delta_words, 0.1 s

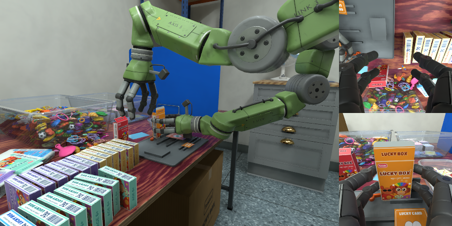R -33 205 801, -83 11 54, 54 0 84, 58, tips 18 -37 146, 18 37 147, -18 37 147, -18 -37 147. L -96 119 601, -12 99 8, -53 0 -85, 63, tips 19 40 147, 18 -39 147, -18 -39 147, -18 40 147. Base. Camera 269, 0 20 98, 100 -1 0

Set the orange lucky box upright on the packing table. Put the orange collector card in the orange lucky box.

R down 1 close 15t500504499i500493499m500493499r500506499 L right 0 open 1t500500500i500500500m500500500r500500500 B500500500
